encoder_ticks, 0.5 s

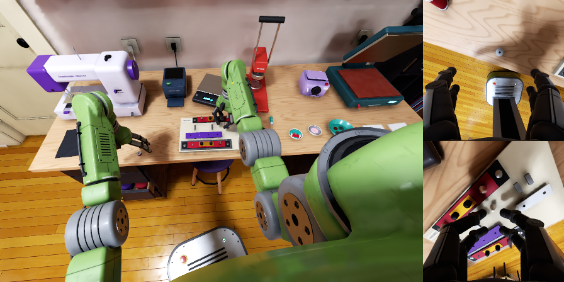R joints 12 12 65 25 135 136 -93, 566 -278 55, -7 12 -99, -85 -52 0, 22, tips 18 -19 147, 18 19 146, -18 18 146, -18 -19 146. L joints -6 -5 79 37 122 145 -141, 535 146 95, 0 0 -100, 0 -100 0, 126, tips 18 74 147, 18 -74 147, -18 -74 147, -18 74 147. Torso joints 623. Camera 99 -27 697, 51 -21 -84, -37 -93 0
2189,2185,2784,2328,3588,3592,986,22,18,-19,147,18,19,146,-18,18,146,-18,-19,146,1974,1995,2947,2467,3442,3693,444,126,18,74,147,18,-74,147,-18,-74,147,-18,74,147,623

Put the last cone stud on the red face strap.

2189,2185,2740,2349,3617,3549,1013,22,18,-19,147,18,19,146,-18,18,146,-18,-18,147,1974,1995,2947,2467,3442,3693,444,126,18,74,147,18,-74,147,-18,-74,147,-18,74,147,623
